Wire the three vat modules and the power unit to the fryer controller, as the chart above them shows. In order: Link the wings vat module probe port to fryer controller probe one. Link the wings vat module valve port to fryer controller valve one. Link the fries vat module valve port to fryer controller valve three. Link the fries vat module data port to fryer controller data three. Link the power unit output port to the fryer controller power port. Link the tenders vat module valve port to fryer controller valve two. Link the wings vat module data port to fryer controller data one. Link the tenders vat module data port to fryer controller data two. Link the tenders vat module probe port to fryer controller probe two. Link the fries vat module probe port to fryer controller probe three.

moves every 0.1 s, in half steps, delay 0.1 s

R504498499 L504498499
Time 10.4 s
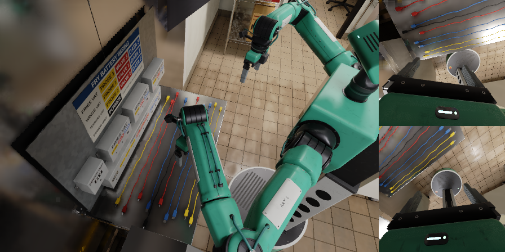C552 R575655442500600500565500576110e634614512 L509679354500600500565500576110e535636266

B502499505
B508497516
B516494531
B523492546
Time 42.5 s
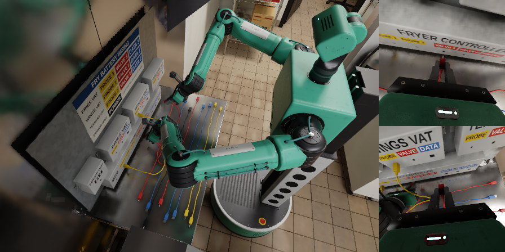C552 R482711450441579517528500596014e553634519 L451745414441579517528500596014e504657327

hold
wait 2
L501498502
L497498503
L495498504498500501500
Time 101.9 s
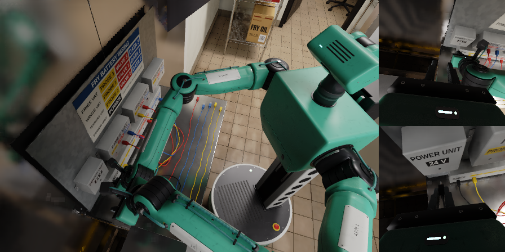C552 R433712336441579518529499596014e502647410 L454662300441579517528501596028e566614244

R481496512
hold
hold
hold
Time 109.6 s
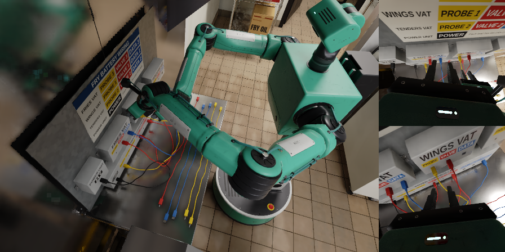C552 R469702420448579532552499586028e527638489 L451663389448579531552500586028e544614306

R510500512500504500500 L508504496500494500500
R517502524500508500500 L510514488500488500500
R529506537500514500500 L515526476500480500500
R541512551500520500500 L519536465500472500500
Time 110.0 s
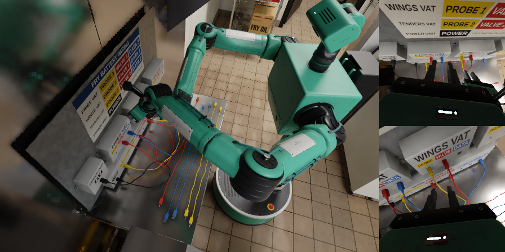C552 R472703425450579535557499582028e527638492 L452666385445579527544500590028e546614304

R548514561500522500500 L523544457498468500500
R550514567500524500500 L525548453498466500500e510498488
R550514567500524500500 L527548455500466502500
R552514565500524500500 L527546455500464500500
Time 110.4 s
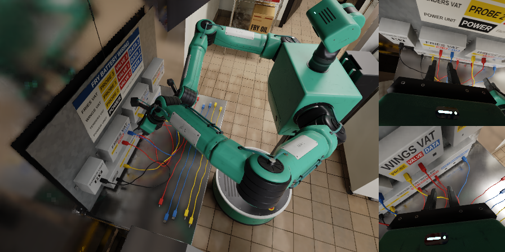C552 R483707439456579543570500571028e528639502 L457677375440579512520500598028e549613300

R552516565500526500500e509506542 L527548453500464500500
R550516565500526500500e511484538 L527550453500464500500
R550514565500526500500e511476530 L527548453500464500500
R552512563500526498500e513470532 L527548453498464500500
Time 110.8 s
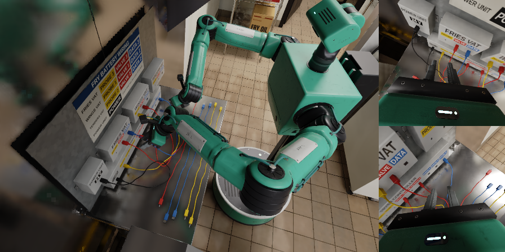C552 R494710453465579551583500556028e531636511 L463688365439579495492500600028e550617297

R552514563500524498500e513484534 L527548453498466500500
R552514563500524500500 L527548453500466500500
R552514565500526500500 L529548453500464500500
R552514565500526500500e517496540 L529548453500464500500e494544490
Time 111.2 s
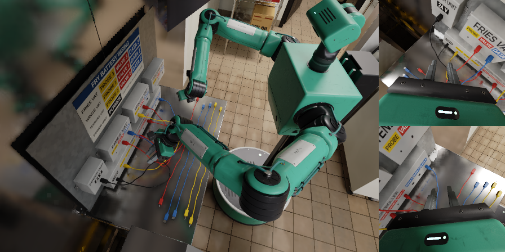C552 R505714467475579556592500540028e534635521 L469699354442579479466500594028e549621295

R552516563500524498500e517480534 L529548453500464500500e494544492
R552514561500524500500e519492538 L529548453500464500500e494536496
R550516561500526500500e521508543 L531550455500466500500e492530500
R546524559500526498500 L529550457498466500500
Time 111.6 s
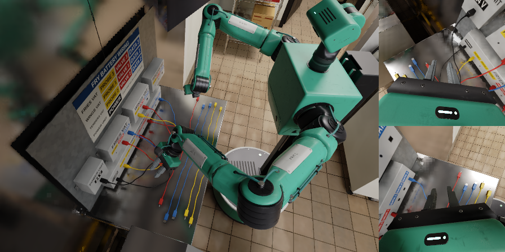C552 R516718480486579560598500522028e539633530 L475711343450579464442500581028e549629293

R537534555500524498500 L523552463498464500500
R529546549502524500500 L519558469500464500500
R523556543502524500500 L511562478500464500500
R519562540500524500500 L508566486500464500500e471538531
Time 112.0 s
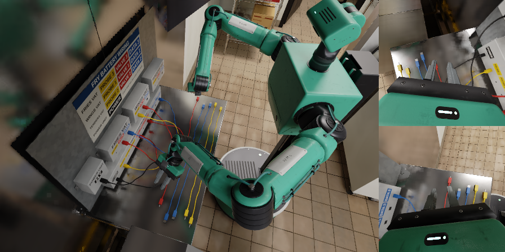C552 R522726490497579562600500505028e542638536 L478722337460579453424500565028e547635294

R517564540498524500500 L506566490500466500500e469538537
R515564540500524500500 L506566492500466500500e471546537
R517560538500524500500e515548520 L506564492500468500500e475548535
R515554534500520502500e517546520 L506558492500470500500e479544531
